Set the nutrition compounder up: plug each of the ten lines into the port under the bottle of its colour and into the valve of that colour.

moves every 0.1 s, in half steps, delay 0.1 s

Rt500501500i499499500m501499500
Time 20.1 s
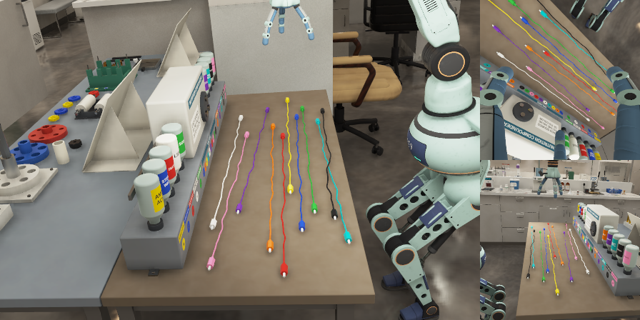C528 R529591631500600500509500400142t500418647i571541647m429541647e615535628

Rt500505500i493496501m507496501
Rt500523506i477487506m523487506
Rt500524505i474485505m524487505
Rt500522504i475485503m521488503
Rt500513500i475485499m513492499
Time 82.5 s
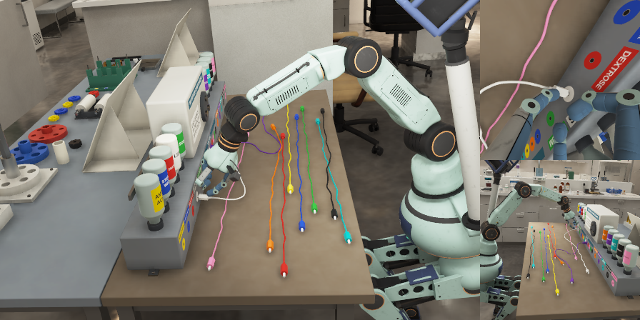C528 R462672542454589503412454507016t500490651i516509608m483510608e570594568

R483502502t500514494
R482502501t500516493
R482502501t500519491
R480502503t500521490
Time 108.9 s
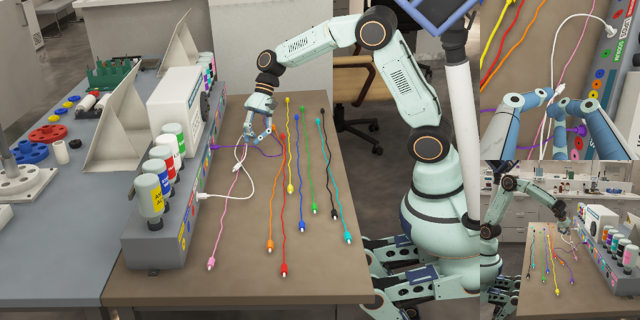C528 R494663600465582454406470519017t500481647i490494626m483509646e588582591

hold
B501502502
B502506506
B503512510
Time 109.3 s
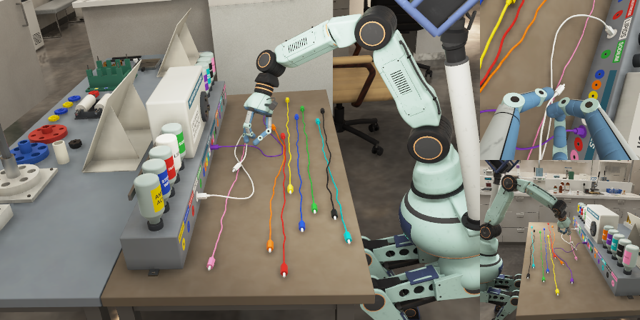C528 R494663599465582454406471518017t500481647i490494626m483509646e588582591

B504517513
B506522517
B507525521
B508529524
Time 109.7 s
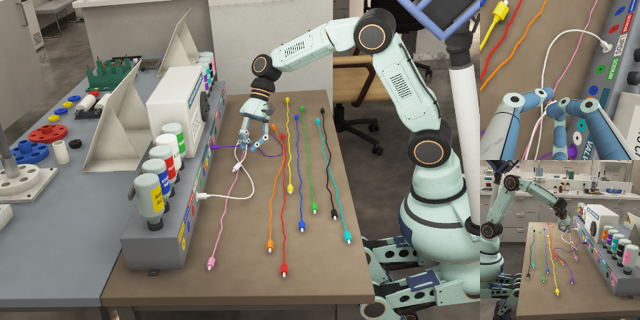C528 R491663585468582453405471514017t500481647i490494626m483509646e585582583

B509531526
B509534528
B509535529
B510537530
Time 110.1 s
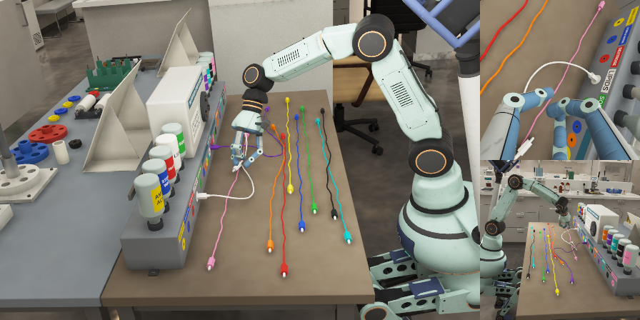C528 R486663560472582450405471506017t500481647i490494626m483509646e581582566

B510538530
B510537530
B510536530
B509535529
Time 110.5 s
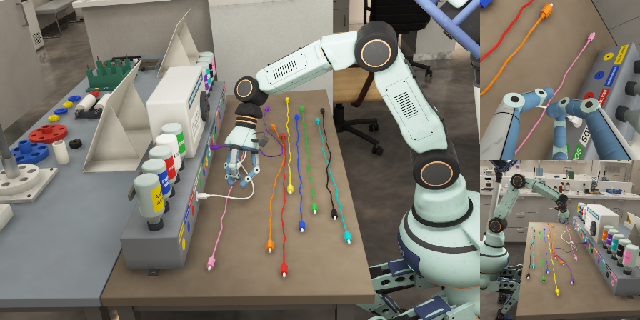C528 R483663531476582448404471498017t500481647i490494626m483509646e577582546

B509533527
B508530525
B507526522
B506523518
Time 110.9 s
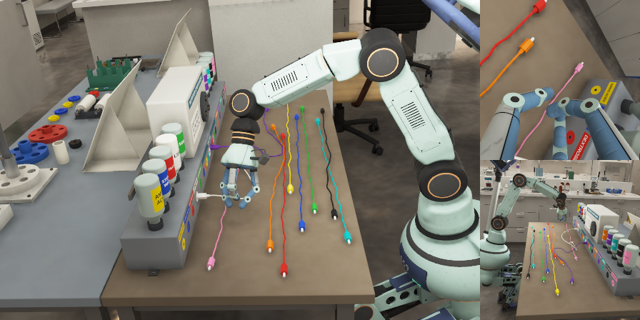C528 R483663506481582446405471490017t500481647i490494626m483509646e575582528

B505519515
B504514512
B503509508
hold
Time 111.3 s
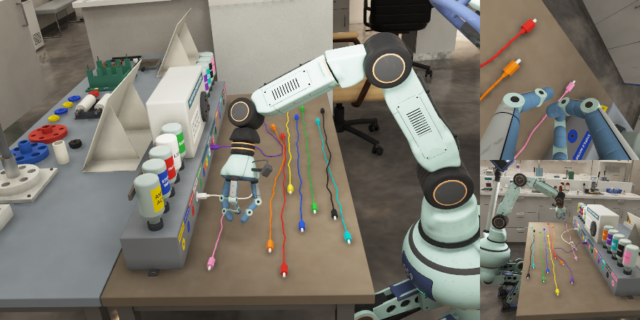C528 R484663494483582446405471486017t500481647i490494626m483509646e575582518

hold
hold
R502494514500504500500
R504488528503510500500
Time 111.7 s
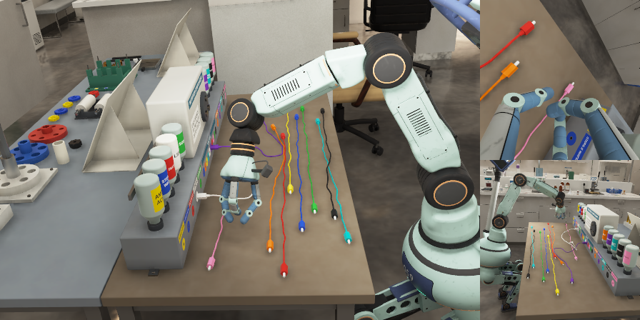C528 R484663493483582445405471486017t500481647i490494626m483509646e575582516

R504486544505518494500
R505488552505528486500
R505492552506532482500
R505492549508534483500
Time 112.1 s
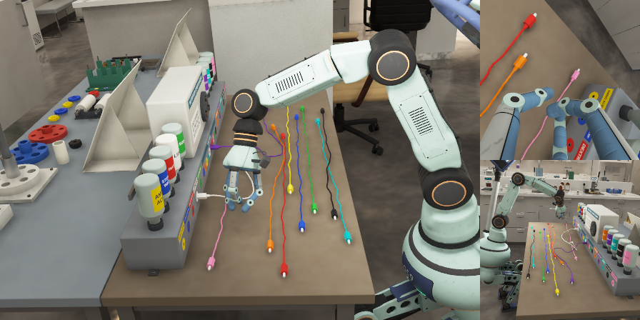C528 R485661501480584450403476498017t500481647i490494626m483509646e578580517

R503492545508534483500
R504492544506534482500
R503494542506534482500
R502496540508534483500
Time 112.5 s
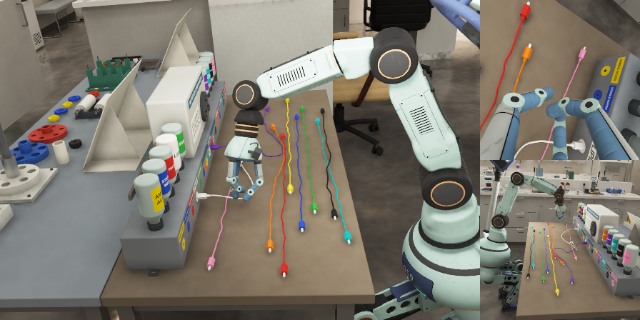C528 R486659513480590460404490525017t500481647i490494626m483509646e579580518

R502496537507534485500
R502496537507534485500
R500498536508534486500
R500498533508534486500
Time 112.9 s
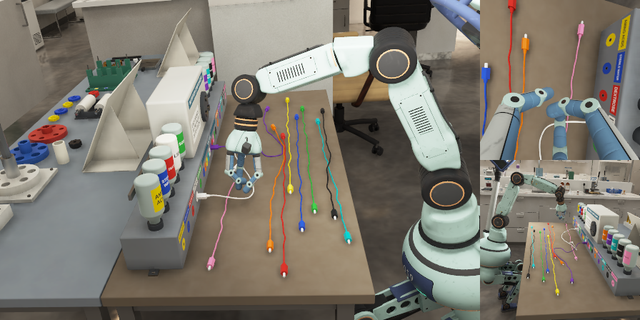C528 R486658521482594470413499548017t500481647i490494626m483509646e579580518

R502498534508536486500
R502500534507536488500
R500500533507536488500
R498500532509534489500
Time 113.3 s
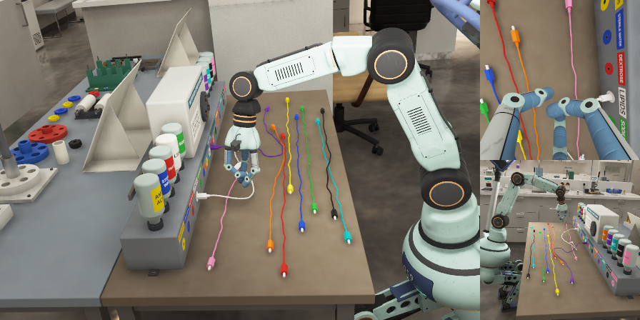C528 R487658529485597479429504570017t500481647i490494626m483509646e578580519

R498500532509536489500
R500502530509536492500
R500502530509536492500
R498500532509536492500
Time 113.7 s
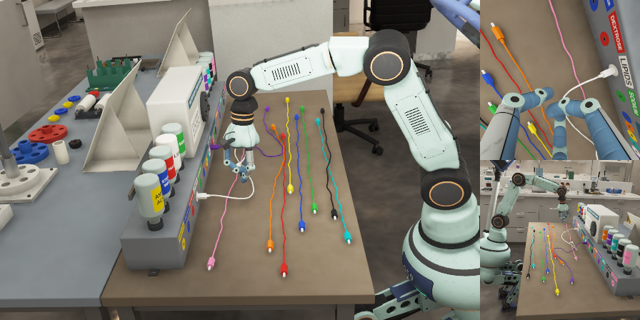C528 R487659536488599489450503587017t500481647i490494626m483509646e577581520

R498502532510536493500
R497504530510536493500
R498502529509536494500
R498502529511536496500
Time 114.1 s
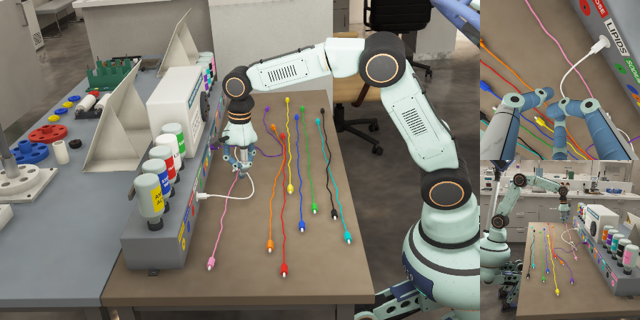C528 R486659543492600499476499597017t500481647i490494626m483509646e574582520

R498504529511538496500
R495506529511538496500
R497506530512536497500
R497504530512536497500
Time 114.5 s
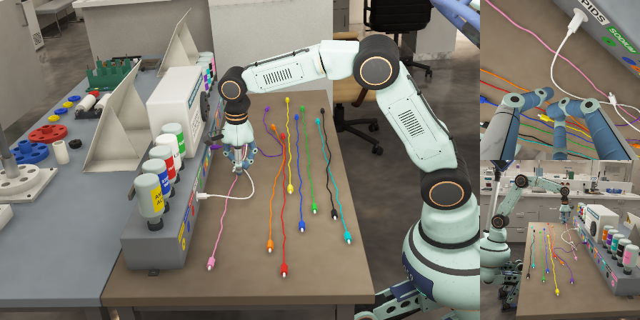C528 R486660550496600508503492600017t500481647i490494626m483509646e571584521

R497504530513536500500
R497506530513536500500
R495504529513536500500
R495506529514536501500
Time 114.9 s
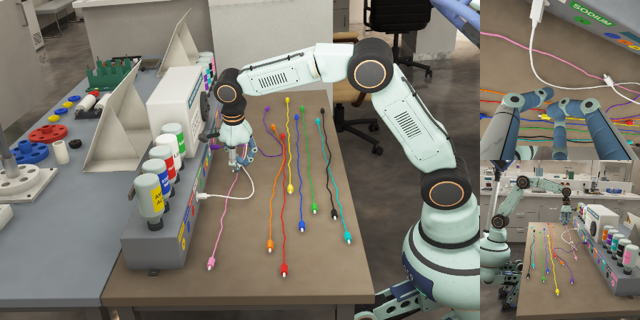C528 R486661556501598518530483594017t500481647i490494626m483509646e568586522

R494508531516536502500
R494508531515534504500
R496508532515534504500
R496508532515536504500
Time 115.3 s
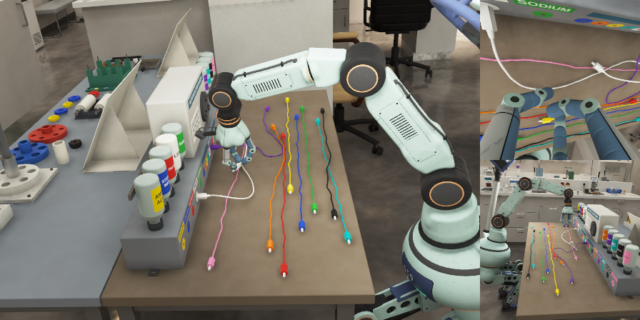C528 R485662562505596526551475582017t500481647i490494626m483509646e564588523

R496508532516536505500
R493510532516534505500
R492510534517534508500
R492512537517534508500
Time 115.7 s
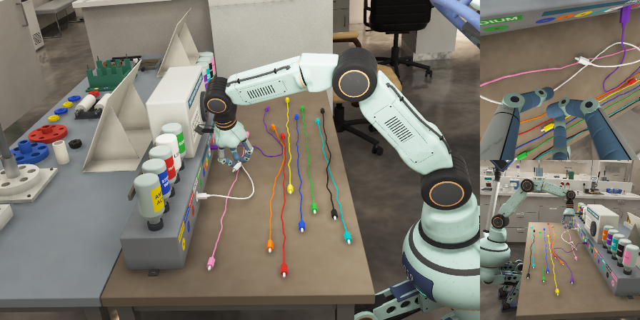C528 R484664571510592537574468560017t500481647i490494626m483509646e560592525

R493512535517532508500
R492514537517532508500
R492514540518532509500
R491514541520532510500
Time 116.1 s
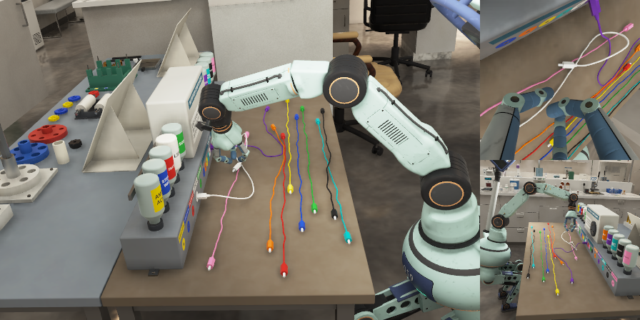C528 R482667579515588545588467535017t500481647i490494626m483509646e555596527

R489516544520532510500
R489518547517530511500
R492522544512522507500
R493524535508512503500
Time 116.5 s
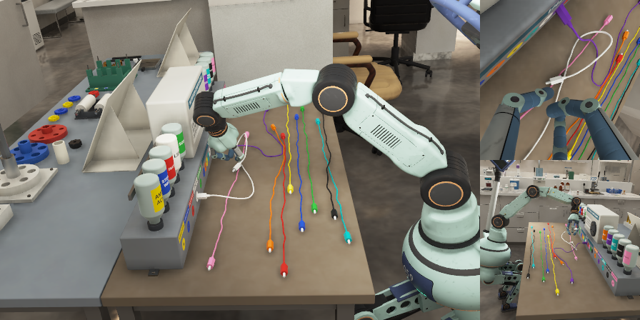C528 R480670589520583552595471510017t500481647i490494626m483509646e549602530

R495516519504506501500
hold
hold
R500500500
hold
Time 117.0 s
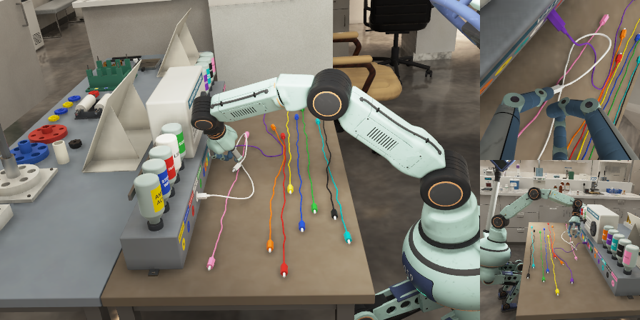C528 R480673593522582553596471505017t500481647i490494626m483509646e547606533

hold
hold
R498500499
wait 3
R505508506
R512516514499502502500
R515524517
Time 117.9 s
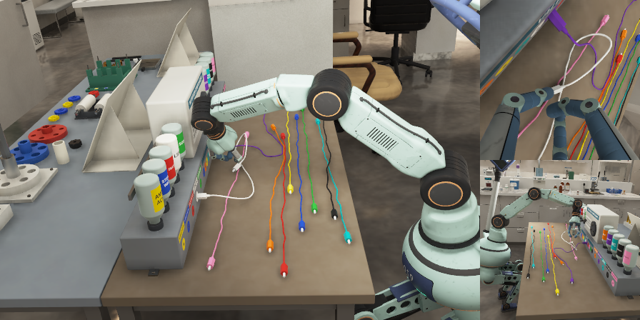C528 R480673593522582553596471505017t500481647i490494626m483509646e547606533

R512528517500504500500
R509530512
R504528505500502500500
R500520500
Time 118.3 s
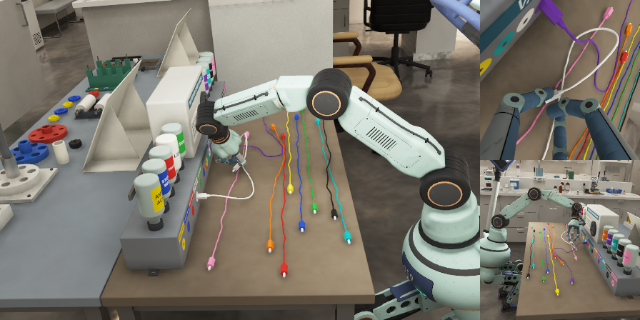C528 R482679596523582552596471503017t500481647i490494626m483509646e547606534

R500514500
R500508500
hold
hold
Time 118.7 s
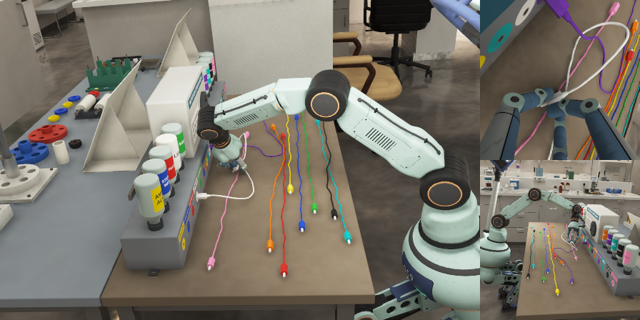C528 R482682597523582552596471503017t500481647i490494626m483509646e546607535

hold
hold
hold
Rt500511500m511494499
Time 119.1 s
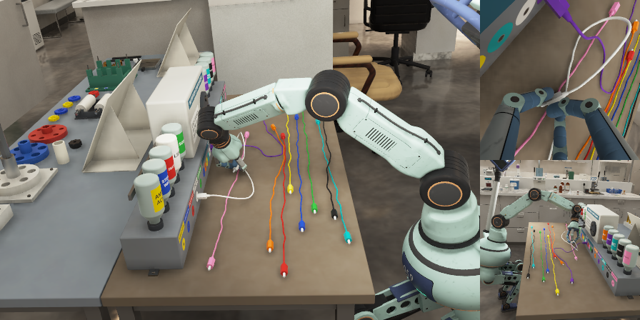C528 R482682597523582552596471503017t500481647i490494626m483509646e546607535

hold
Rt500510499
Rt500513497m513490496
Rt500518494m514487493
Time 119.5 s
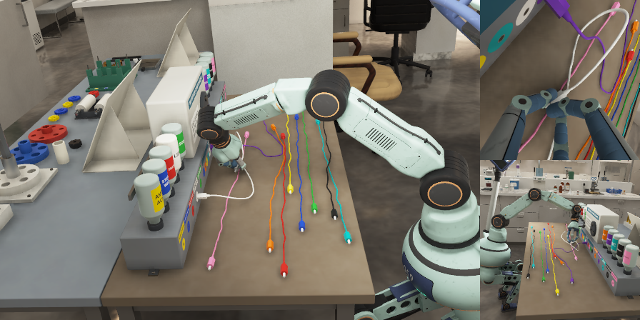C528 R482682597523582552596471503010t500487648i490494626m489509648e546607535

Rt500520491
Rt500520488
Rt500518486
Rt500513488
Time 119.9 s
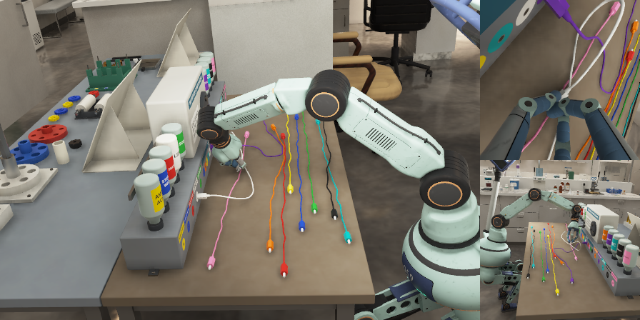C528 R482682597523582552596471503005t500494647i490494626m493512649e546607535

hold
hold
hold
hold
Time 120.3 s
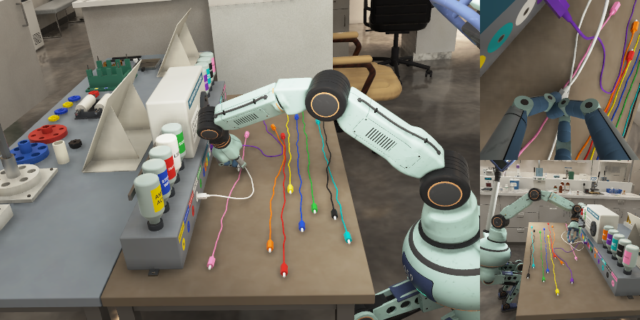C528 R482682597523582552596471503005t500494644i489494626m495513648e546607535

hold
hold
hold
R500488500500500503500
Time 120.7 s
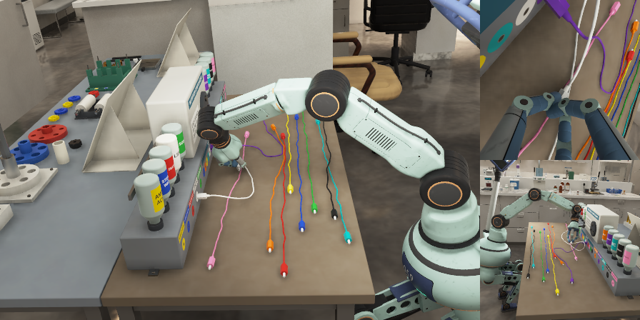C528 R482682597523582552596471503005t500494644i489494626m496513648e546607535

R500474500499498504500
R502468501493488502500
R502468501484478501500
R503474502478472499500
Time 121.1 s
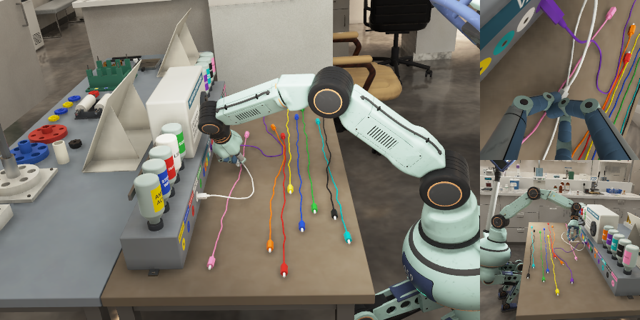C528 R482679597521583552596473504005t500494644i489494626m496513648e548604534

R502476504478470499500
R501480506480468500500
R501482508482468501500
R501484511482466501500
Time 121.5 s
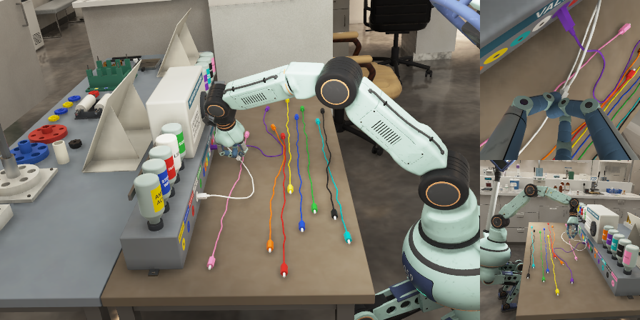C528 R482673597510590541592476532005t500494644i489494626m496513648e553599536

R503486512483464502500
R505490514485464503500
R502492517488466503500
R501494516489466504500
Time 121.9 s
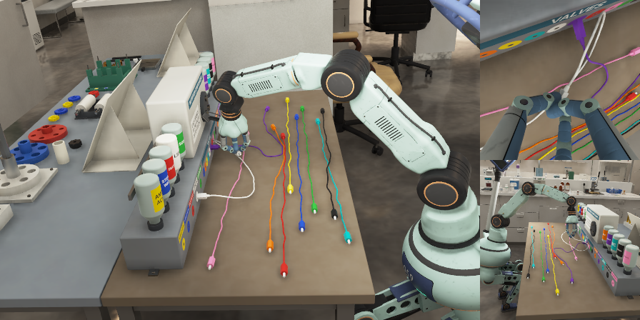C528 R483671599500595532582482554005t500494644i489494626m496513648e558596538

R502496517490464507500
R504496518491464508500
R503498520494462508500
R501500518496464509500
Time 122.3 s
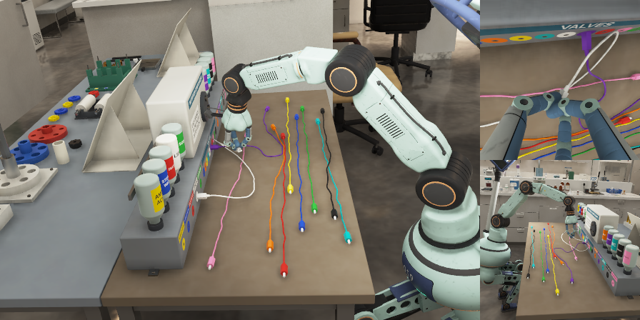C528 R483670602487597522563491577005t500494644i489494626m496513648e561594540

R501502516496464509500
R498502516499464512500
R497504518500464513500
R495504516503464512500
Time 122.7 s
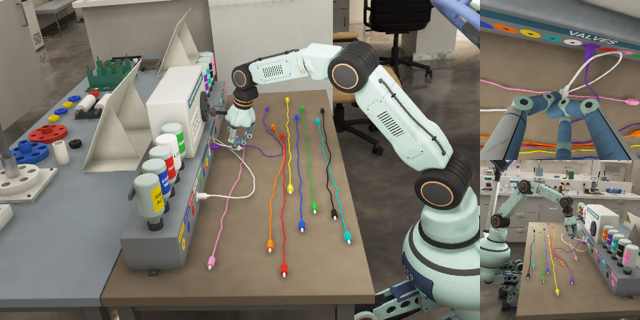C528 R482670606475596514540497592005t500494644i489494626m496513648e563593543

R490506513505464514500
R487508510506466512500
R486510509507466513500
R482510507509466514500
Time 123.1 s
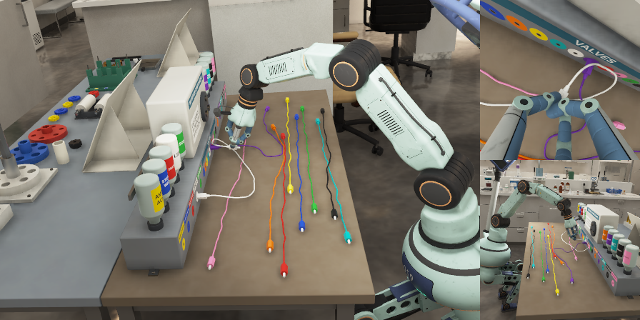C528 R480671609463593509515497599005t500494644i489494626m496513648e564593546

R478512506510468513500
R472516504508476509500
R468516503505484506500
R479512501502492504500
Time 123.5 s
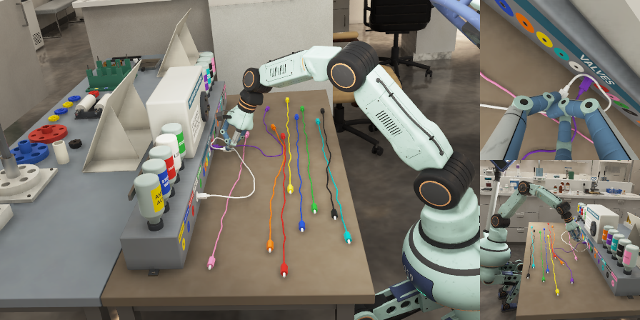C528 R476673610454589505494491599005t500494644i489494626m496513648e563595548

R492504501
hold
hold
R513500500
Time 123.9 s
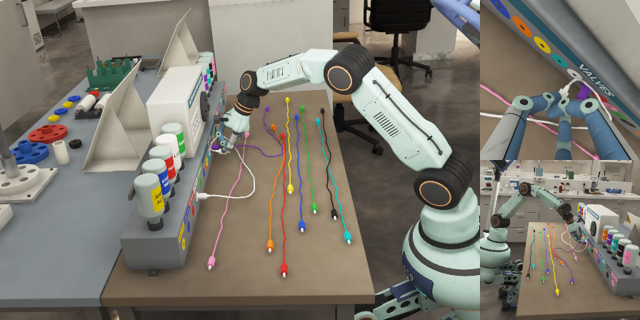C528 R472675610452588504489490599005t500494644i489494626m496513648e562596549

R524502498498504499500
R531510496501508498500
R531522496503510500500
R522528497501508498500
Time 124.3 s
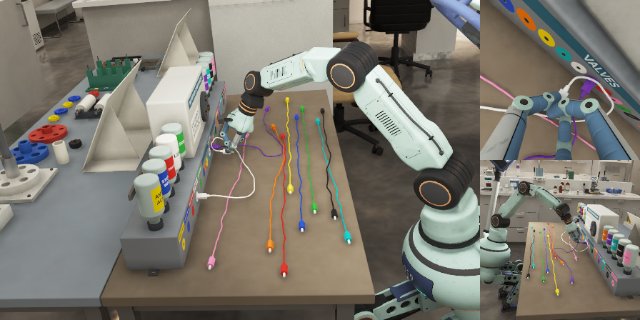C528 R475675610452588505492490599005t500494644i489494626m496513648e564594548

R513530500500506497500
R506528499
R501520498
R500510500498500499500
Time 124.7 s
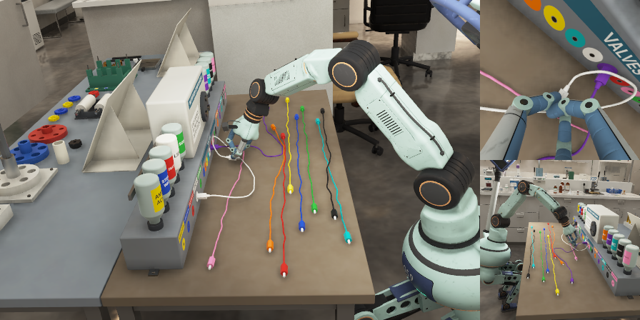C528 R479682609453588508497489599005t500494644i489494626m496513648e564593547

hold
R500500500
hold
Rt500489503m495501500
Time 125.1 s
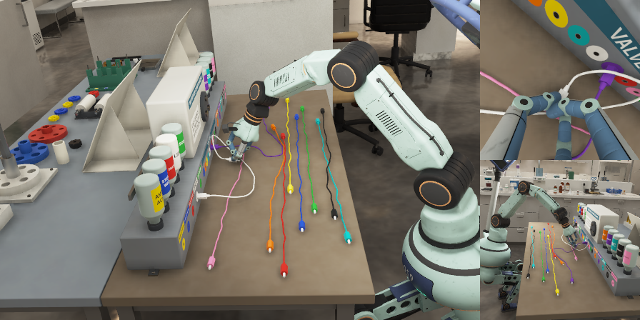C528 R479683609454588508497490599005t500494644i489494626m496513648e564594547

Rt500480502m489506499
Rt500483499m490506499
Rt500482500m488508500
Rt500497501m495499501
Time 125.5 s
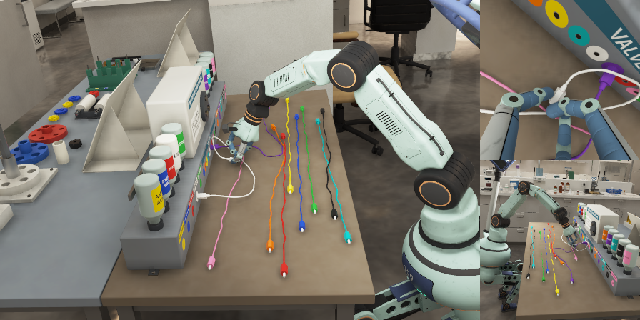C528 R479683609454588508497490599020t500478646i490494626m489517647e564594547

Rt500504502m498494500
Rt500509501m500492500
Rm500494499
hold
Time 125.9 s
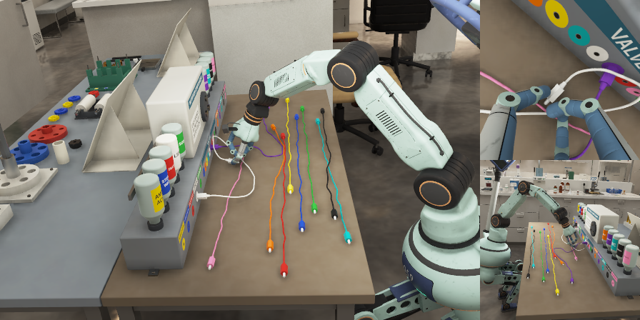C528 R479683609454588508497490599021t500477647i490494626m484514647e564594547

Rt500502500
hold
hold
hold
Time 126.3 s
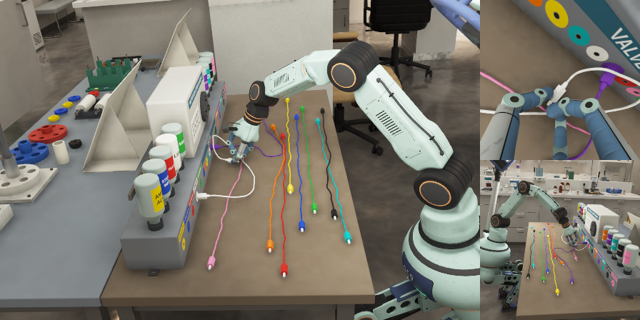C528 R479683609454588508497490599018t500480647i490494626m484511646e564594547

R500488500
R500476500
R500462500
R500458500m500499500
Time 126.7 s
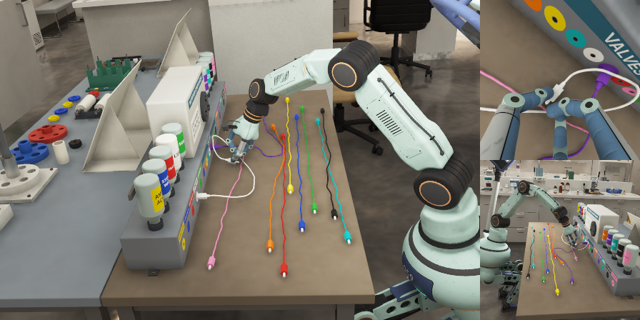C528 R479681609454588508497490599018t500481647i490494626m484510646e564593547

R500470500
hold
hold
hold
